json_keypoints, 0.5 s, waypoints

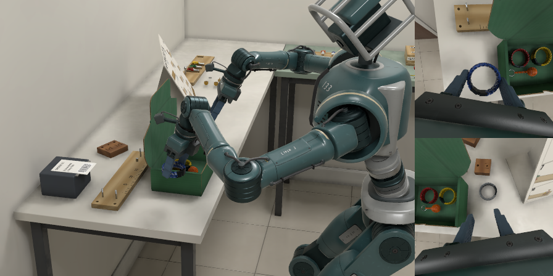R 501 -199 938, 44 12 -89, 26 -97 0, 43. L 520 182 921, 33 -9 -94, -28 -96 -1, 66. Base. Camera 34 1705 1739, 23 -88 -41, -97 -25 0
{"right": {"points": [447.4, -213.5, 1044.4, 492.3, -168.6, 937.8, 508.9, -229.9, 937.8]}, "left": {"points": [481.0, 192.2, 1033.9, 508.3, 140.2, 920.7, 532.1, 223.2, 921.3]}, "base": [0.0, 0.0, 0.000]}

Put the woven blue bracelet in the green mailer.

{"right": {"points": [447.6, -213.5, 1044.6, 492.5, -168.5, 938.0, 509.1, -229.7, 938.0]}, "left": {"points": [497.3, 24.0, 1015.3, 537.3, -21.9, 904.4, 547.8, 57.7, 904.3]}}
